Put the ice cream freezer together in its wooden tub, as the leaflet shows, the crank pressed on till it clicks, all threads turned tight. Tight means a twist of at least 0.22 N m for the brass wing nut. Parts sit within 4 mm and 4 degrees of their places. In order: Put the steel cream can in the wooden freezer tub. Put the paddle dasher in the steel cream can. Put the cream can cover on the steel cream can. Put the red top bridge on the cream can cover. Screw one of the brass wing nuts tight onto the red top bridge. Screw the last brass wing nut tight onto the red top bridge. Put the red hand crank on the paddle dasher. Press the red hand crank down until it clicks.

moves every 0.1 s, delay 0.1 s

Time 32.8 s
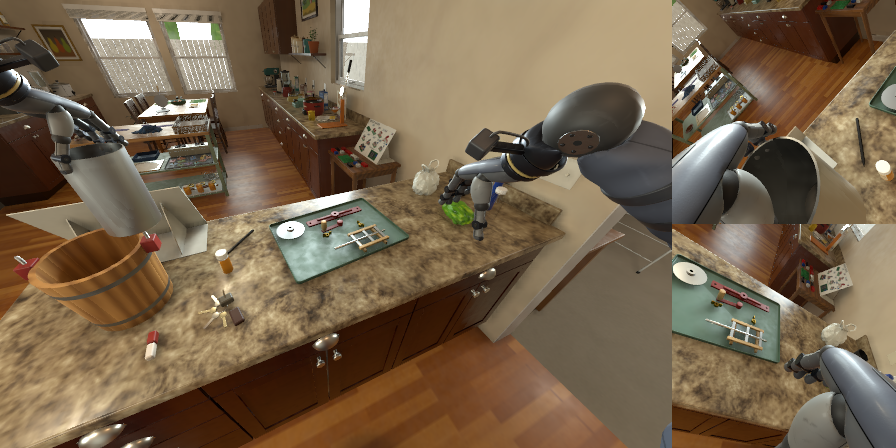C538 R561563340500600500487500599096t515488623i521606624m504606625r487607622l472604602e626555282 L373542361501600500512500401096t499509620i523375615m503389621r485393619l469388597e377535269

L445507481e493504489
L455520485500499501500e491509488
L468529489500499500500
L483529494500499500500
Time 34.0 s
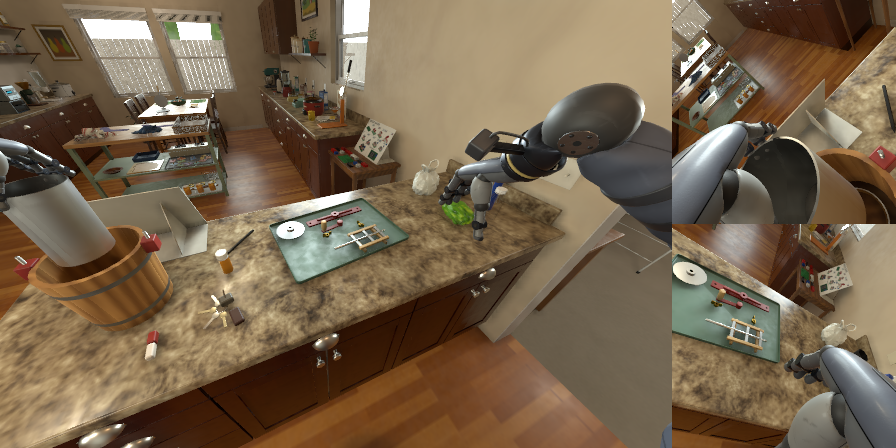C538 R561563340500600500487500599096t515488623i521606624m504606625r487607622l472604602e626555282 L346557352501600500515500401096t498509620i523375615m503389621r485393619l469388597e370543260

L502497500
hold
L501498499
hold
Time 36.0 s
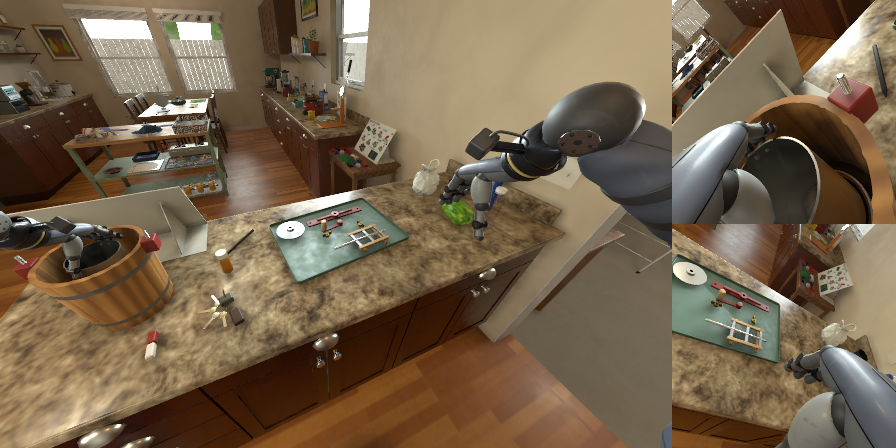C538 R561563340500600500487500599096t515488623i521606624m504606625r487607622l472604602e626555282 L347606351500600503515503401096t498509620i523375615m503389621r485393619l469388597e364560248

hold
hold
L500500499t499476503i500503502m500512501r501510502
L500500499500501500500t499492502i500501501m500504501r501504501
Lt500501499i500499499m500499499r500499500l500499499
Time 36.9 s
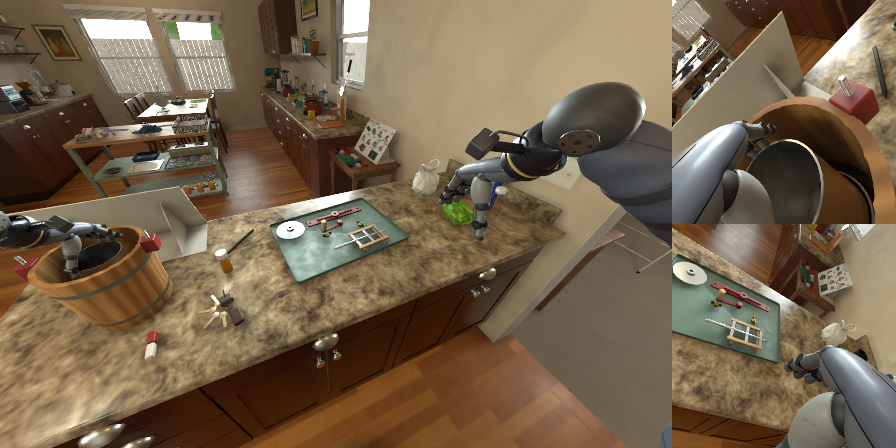C538 R561563340500600500487500599096t515488623i521606624m504606625r487607622l472604602e626555282 L346604351500600503515503401096t498512619i523375614m503386619r485389618l469388597e365560248

L501473499t510511496i499498497m501495497r502490494l502495495
L500483500t510510497i499500499m501496499r502491494l502496496
Lt511506498i500504500
Lt507503498i500504500r501499499l500499499
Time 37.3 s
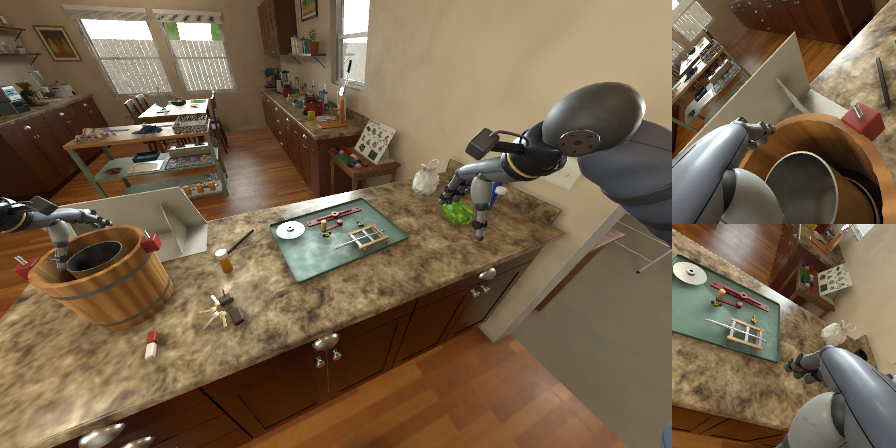C538 R561563340500600500487500599096t515488623i521606624m504606625r487607622l472604602e626555282 L346594351500600503515503401096t509525616i521375614m504379616r487378612l471382592e364557249

Lt502501498
Lt501501499i500501500
hold
B498500496
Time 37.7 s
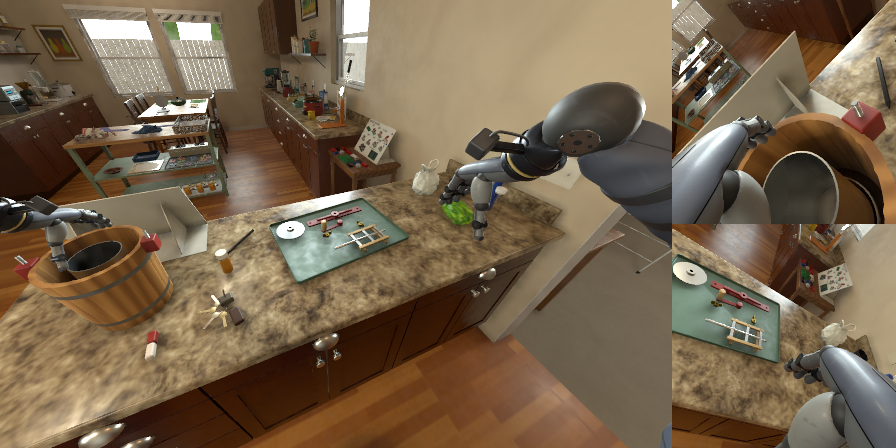C538 R561563340500600500487500599096t515488623i521606624m504606625r487607622l472604602e626555282 L346595351500600503515503401096t514527614i521379614m504379616r487378612l471382592e364557249

Lt501500500l500499499 B493500483
L501499499 B486500465
R503499497 L503498499 B479501449
L504496498 B474501439
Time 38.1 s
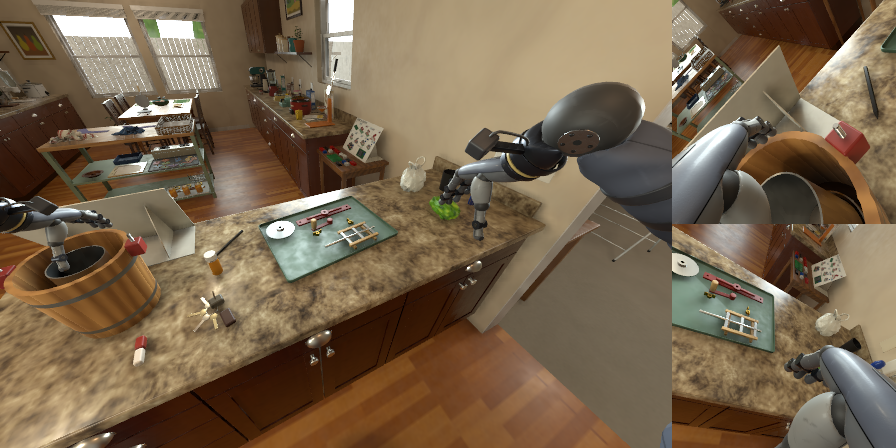C538 R561563340500600500487500599096t515488623i521606624m504606625r487607622l472604602e625555285 L347595351501600503515503401096t515527614i521379615m504379616r487378612l471382591e364557246

L504497499 B472502435
R501500498 B472502436
B475501443
B481501457
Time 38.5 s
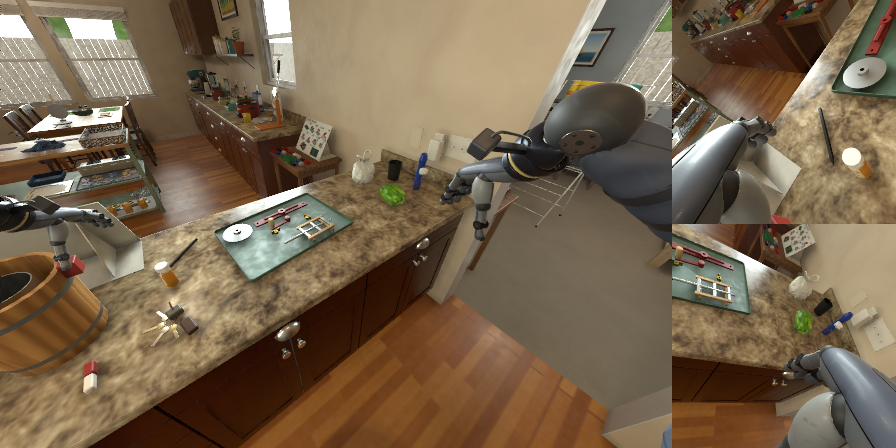C538 R562563340500600500487500599096t515488623i521606624m504606625r487607622l472604602e624555286 L347594352500600503515503401096t515527614i521379615m504379616r487378612l471382591e363557248

R497500501 L497501500 B488500472
B496500487
R497501504 L497502500 B507500491
B520500481
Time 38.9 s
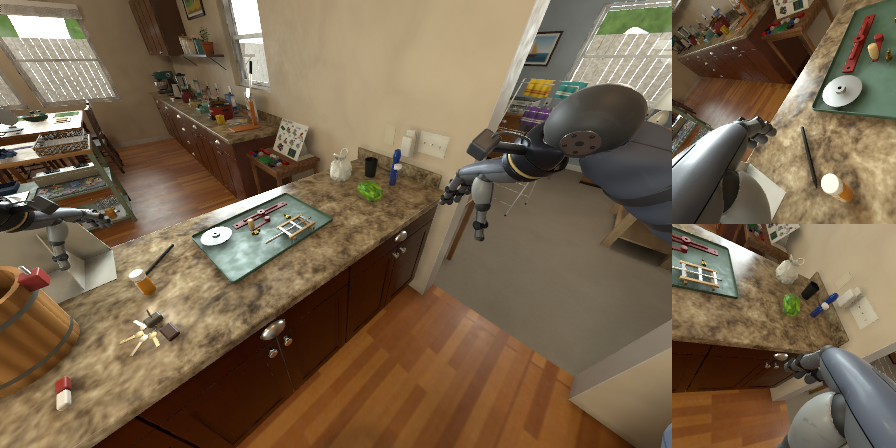C538 R561563340500600501487499599096t515488623i521606624m504606625r487607622l472604602e626555282 L346594352500600503516503401096t515527614i521379615m504379616r487378612l471382591e364557249

R500501504 L500502504499500500500 B533499467
L503502507 B545498454
L504501507 B554498446
R503502504 L503501505 B559497441
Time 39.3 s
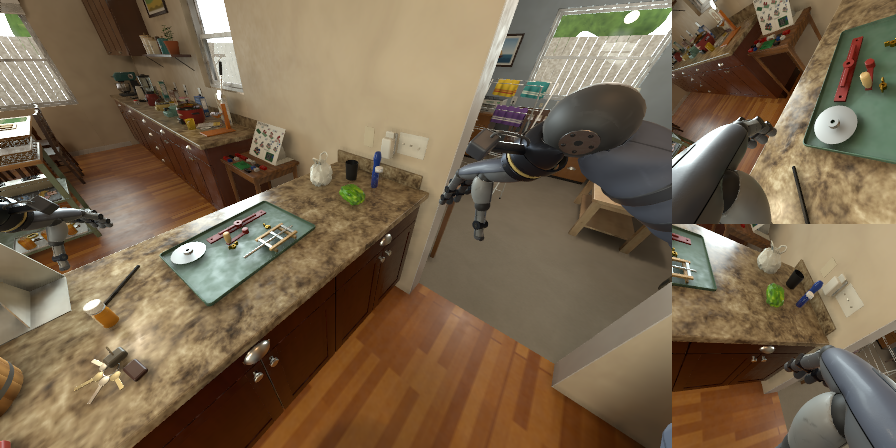C538 R562563340500600501487499599096t515488623i521606624m504606625r487607622l472604602e626555282 L347595352500600503515503401096t515527614i521379615m504379616r487378612l471382591e365557244

B562497436
L501499499 B562496436
B558497440
R502500499 B552497447
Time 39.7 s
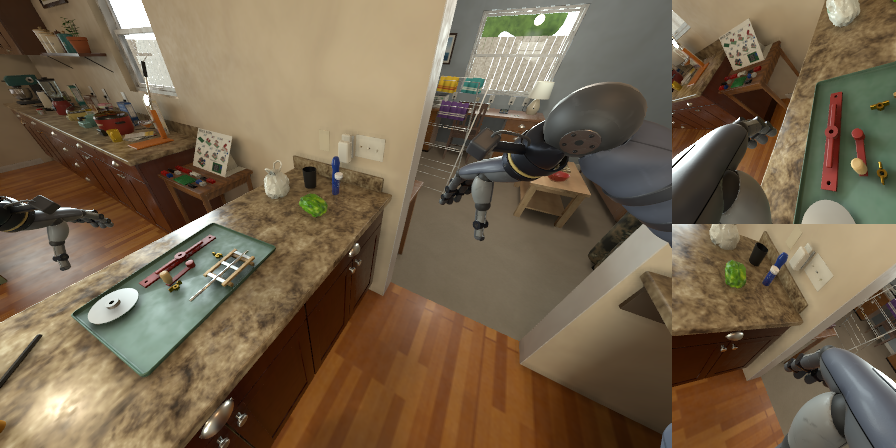C538 R562563340500600500487500599096t515488623i521606624m504606625r487607622l472604602e626555282 L347595352500600503515502401096t515527614i521379615m504379616r487378612l471382591e365557242

B544498457
B533499468
R499498496 L498498495 B520499481
hold
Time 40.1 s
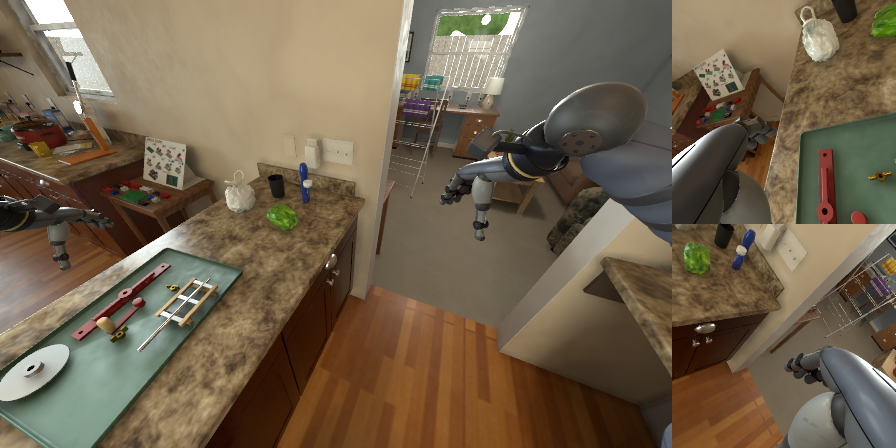C538 R562563339500600500487500599096t515488623i521606624m504606625r487607622l472604602e626555280 L347595351500600502515502401096t515527614i521379615m504379616r487378612l471382591e364557246

R498498495 L498498493
hold
hold
L501501503
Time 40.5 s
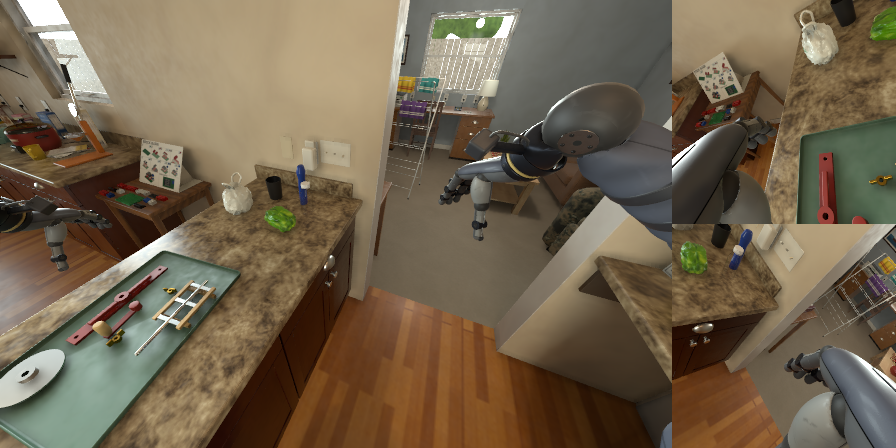C538 R561563340500600501487499599096t515488623i521606624m504606625r487607622l472604602e626555283 L346594351500600503516503401096t515527614i521379615m504379616r487378612l471382591e365557250

R501501503
hold
hold
hold
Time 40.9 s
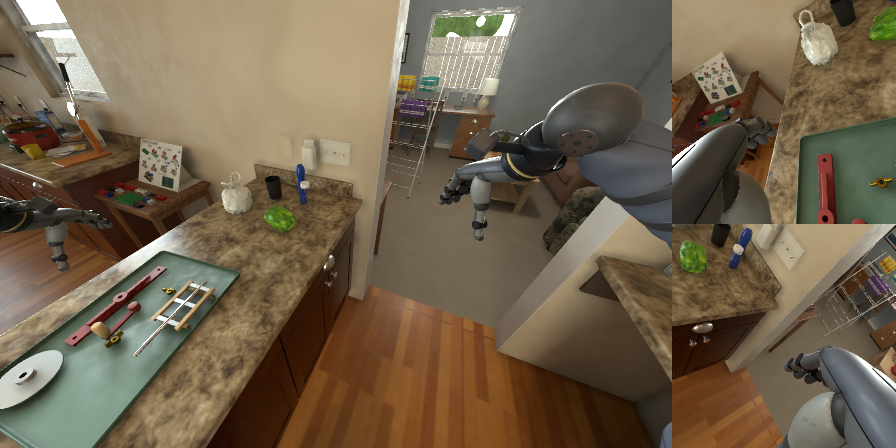C538 R561563340500600500487500599096t515488623i521606624m504606625r487607622l472604602e626555282 L346595351500600503516502401096t515527614i521379615m504379616r487378612l471382591e364557248

hold
hold
Lt500498502i500503503m501501501r500504502
Lt502494505i501508506m501505504r500527506l501513509
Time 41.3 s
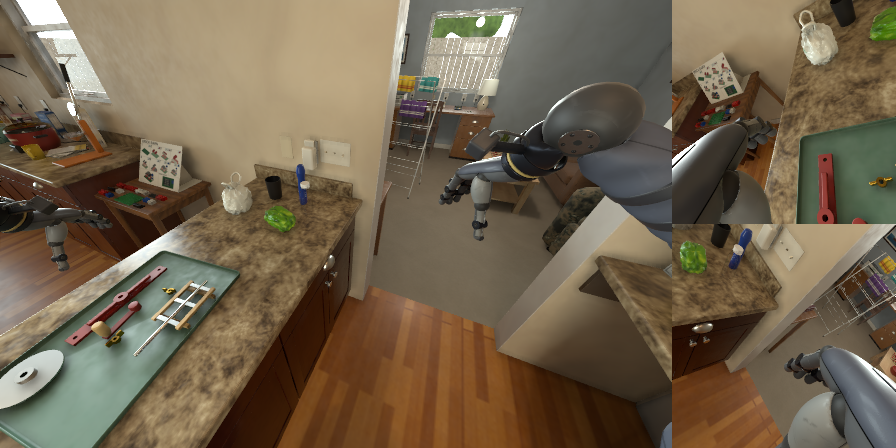C538 R561563340500600500487500599096t515488623i521606624m504606625r487607622l472604602e626555282 L346595351500600503516503401096t515527614i521379615m504379616r487378612l471382591e364557249

Lt499488507i502513508m502510507r501569489l504547514
Lt499487507i502512507m502513508r502575461l507573492
Lt500491504i501508504r502550450l506563461
Lr501516468l504532455
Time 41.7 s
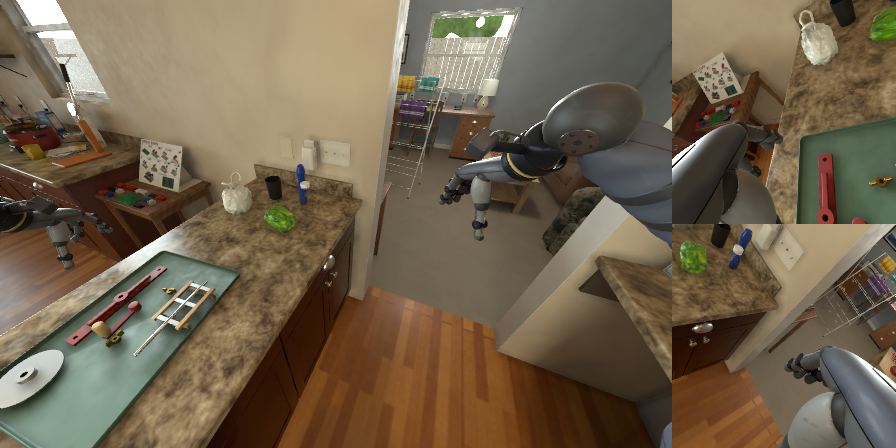C538 R561563340500600500487500599096t515488623i521606624m504606625r487607622l472604602e626555282 L346595351500600503516503401096t514515622i523391623m506390624r489454591l476445599e364557249

Lt501499501m500502501r501502486l501506473
Lr501500495
Lr501499497
Lr500500499l501500499
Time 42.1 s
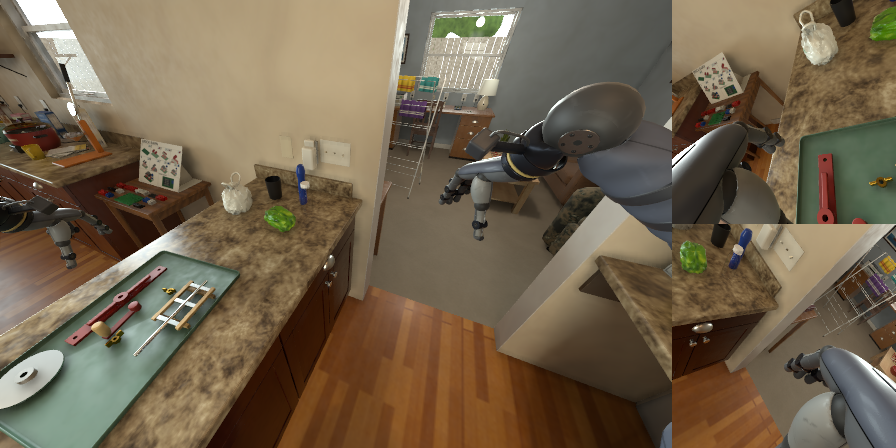C538 R561563340500600500487500599096t515488623i521606624m504606625r487607622l472604602e626555282 L346595351500600503516503401096t515513623i523394624m506393625r490460567l478461561e364557249

L503500497500499499500t500492502i500510502m500506500
L513500486500494498500t499485502i500516502m500512500
L522502475501488496500t500485501i501515501m500512500l500500499
L529505466502482493500i501510500m500512500
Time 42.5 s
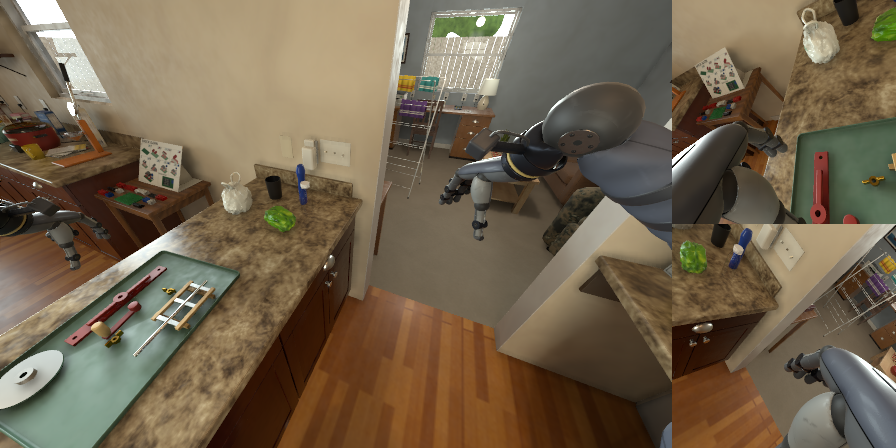C538 R561563340500600500487500599096t515488623i521606624m504606625r487607622l472604602e626555282 L349595349501600503519502402090t515507624i523403626m506399625r490460567l479461560e364557245

L532508463503478491500i500509499m500512500
L531513464503476490500i500510500m500512500
L528518468504476490500t499499498i500511500m500512500
L525523472505476491500t499491500i500505500m500511500
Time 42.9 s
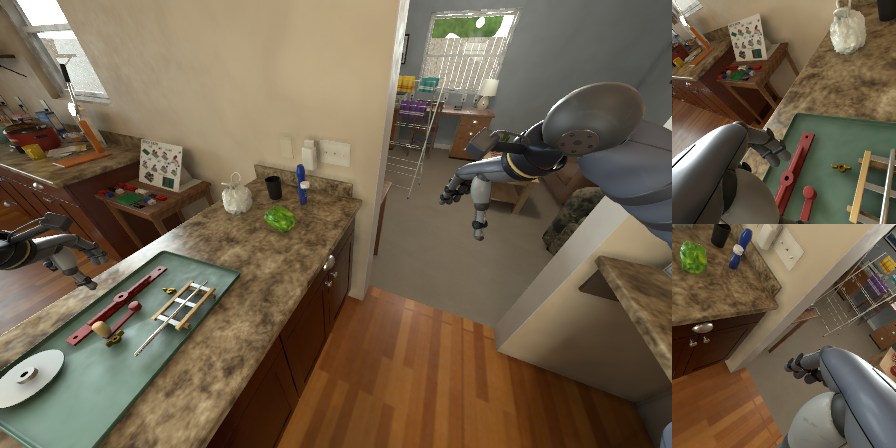C538 R561563340500600500487500599096t515488623i521606624m504606625r487607622l472604602e626555282 L364599333512599510552502415063t516496625i524419626m506416625r490460567l479461560e361557228

L523528474506475491500t500488500i500505500m500505500
L520533476506475492500t500489500i500504500m500504500
L517538479507476493500t500501500i500502500
L514543484508476493500t500490499i499508499m500508498r500500498l500499499
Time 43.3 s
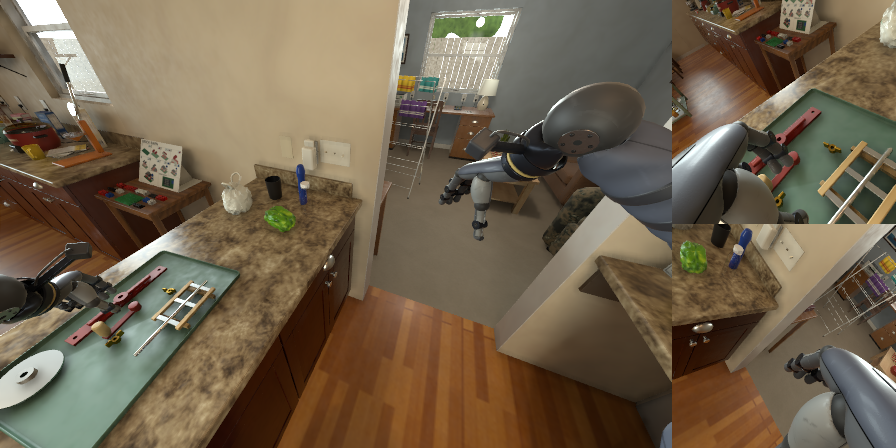C538 R561563340500600500487500599096t515488623i521606624m504606625r487607622l472604602e626555282 L373612322517595525580502440044t515484625i524425626m506425625r490460567l479461560e361556218

L511546488507477494500t500496500i500501500m500501500r500500499l500499500
L507543493506482496500t501490499i500504499m500504499l500500499
L504535496505487498500t500501500i500497500m500497501r500500501l500500501
L501519498t500501500
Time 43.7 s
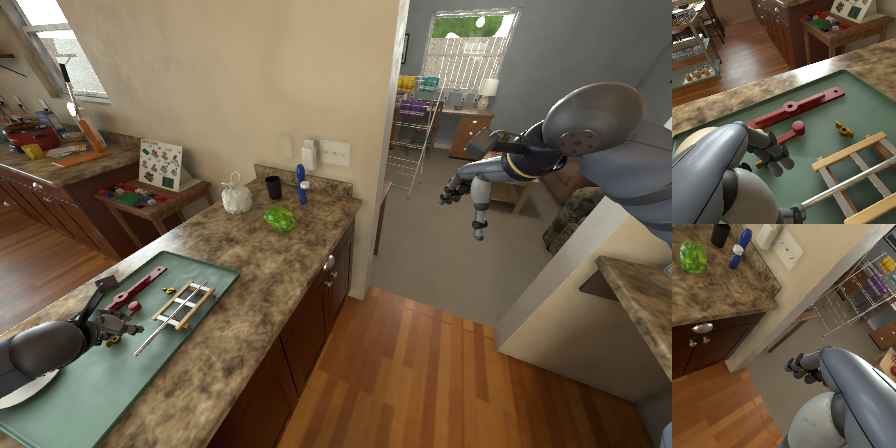C538 R561563340500600500487500599096t515488623i521606624m504606625r487607622l472604602e626555282 L377631318514591540594500466034t515478624i524429625m506429625r490460565l478461559e361558221

L500505499501498499500
Ll501500500
hold
L500503501t500495500i500504500m500505500
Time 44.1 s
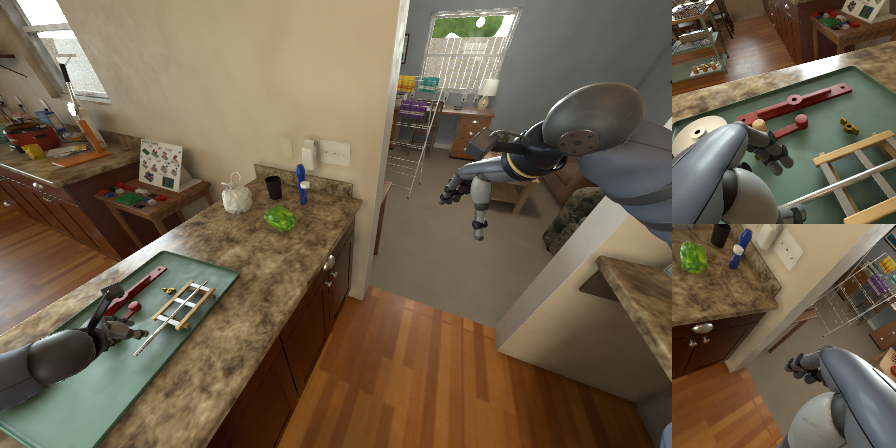C538 R561563340500600500487500599096t515488623i521606624m504606625r487607622l472604602e626555282 L377633318514590542595500469038t515480624i523427625m506426625r490460566l479461560e361560224

L500513502499500500500
L500523501m500505500
L500527501t500496500i500504500m500505500
L500526500t500496500i500504500
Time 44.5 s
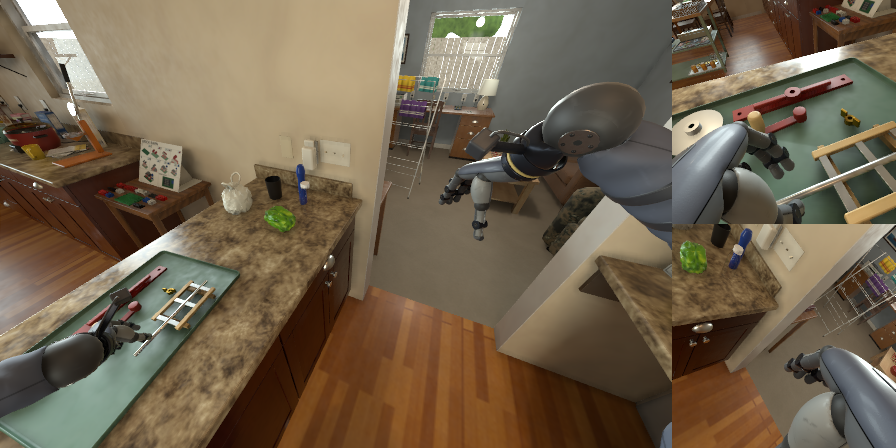C538 R561563340500600500487500599096t515488623i521606624m504606625r487607622l472604602e626555282 L377640318514590541595500469029t515475624i523431625m506432625r490460566l479461560e361562226

L500521500t500501500i500499500m500501500
L500516500t500494499i500502500m500503499r500500499l500500499e501504509
L500511500t500499500i501500500m500501500r500500499l500501500
L500506500t500492499i500504500m500504499l500500499
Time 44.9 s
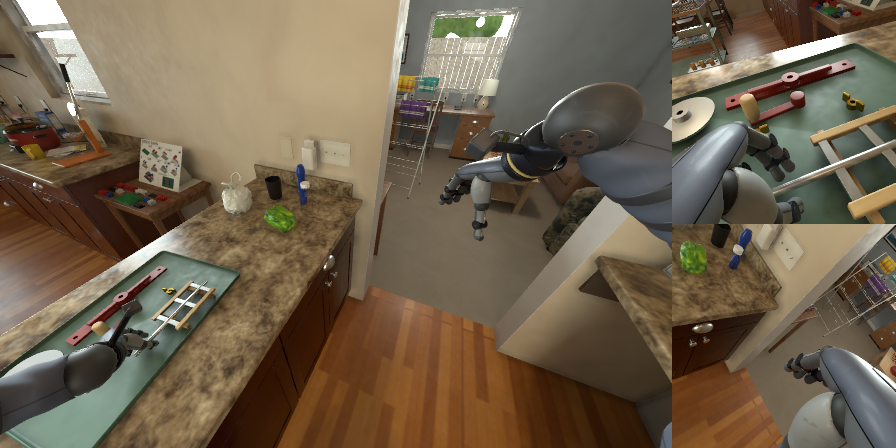C538 R561563340500600500487500599096t515488623i521606624m504606625r487607622l472604602e626555282 L377649318514590541595500469022t515471624i523433625m506435625r490460566l479461559e362565230

L500504499t501487497i499507499m500506498r500500497l500500497
Lt499502500i500501500m500498500r500500501l500500501
Lm500496501l500500501
Lt499509502m500494503r500500502
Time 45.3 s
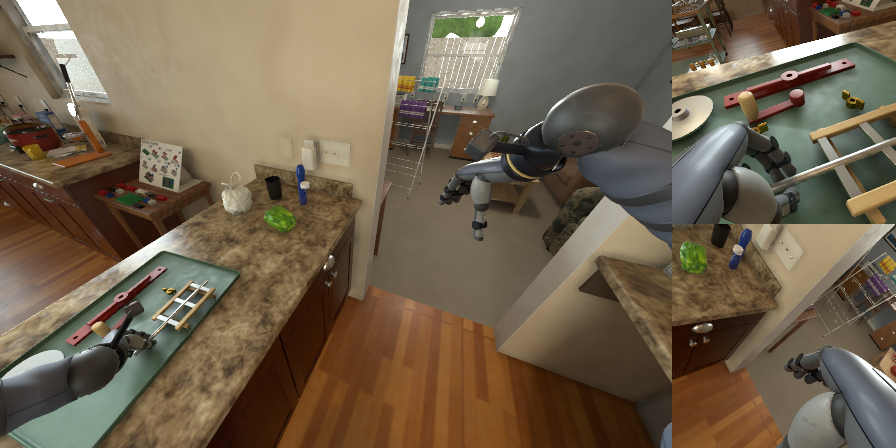C538 R561563340500600500487500599096t515488623i521606624m504606625r487607622l472604602e626555282 L377650318513590541595500469013t515466623i523437625m506439623r490460565l478461558e362566231

L499500499m500494503
L499497500m500493503
L499496500m500493503
Lm500496502
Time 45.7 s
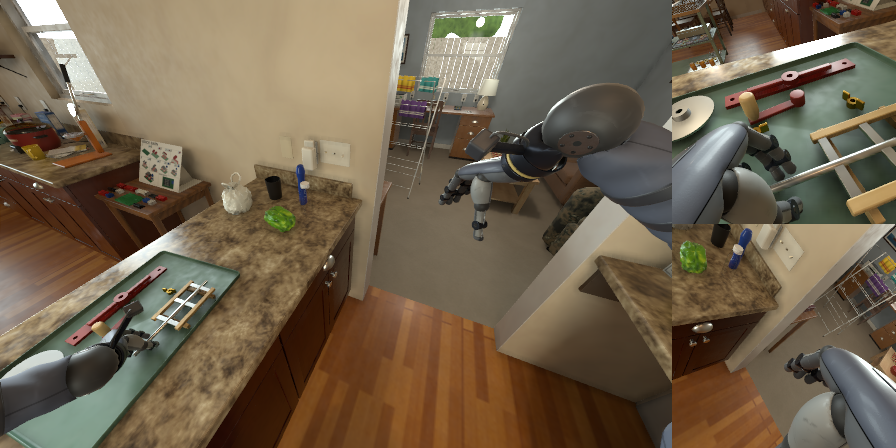C538 R561563340500600500487500599096t515488623i521606624m504606625r487607622l472604602e626555282 L377649318513590541595500469022t515472624i524435625m506435625r490460566l478461559e362565230

L500498500t500499500m500502500
Lm500503499
Lm500503498
Lt500492500i498504500m498506499r500502501
